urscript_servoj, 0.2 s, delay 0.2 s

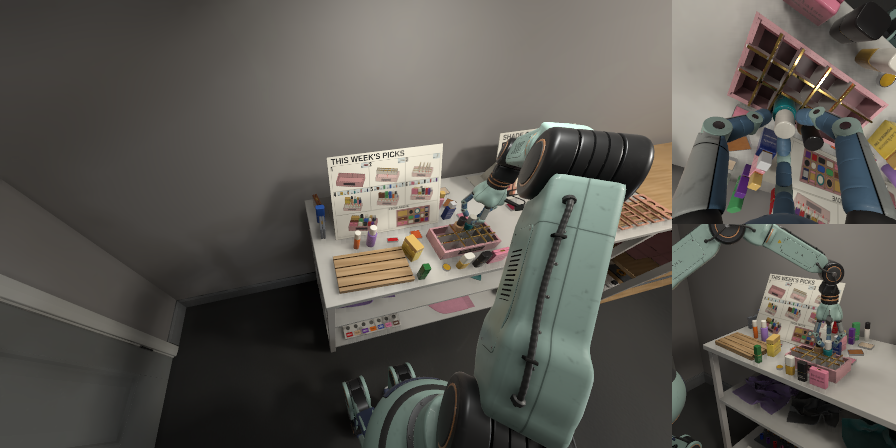R joints 42 43 72 7 58 -134, 438 -410 100, 0 0 -100, 2 100 0, 32, tips 0 -25 146, 21 12 146, -20 11 146. Torso joints 249. Base. Camera 49 191 693, 62 -16 -77, -25 -97 0
servoj([0.7335, 0.7543, 1.2604, 0.1231, 1.0149, -2.3416])
rq_move(198)
set_thumb([0.000, -0.025, 0.146])
set_index([0.021, 0.012, 0.146])
set_middle([-0.020, 0.011, 0.146])
set_torso([0.249])
set_base([0.000, 0.000, 0.0000])

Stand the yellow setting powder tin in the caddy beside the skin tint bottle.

servoj([0.7350, 0.7423, 1.2568, 0.1222, 1.0304, -2.3410])
rq_move(188)
set_thumb([0.000, -0.027, 0.146])
set_index([0.023, 0.013, 0.147])
set_middle([-0.024, 0.013, 0.146])
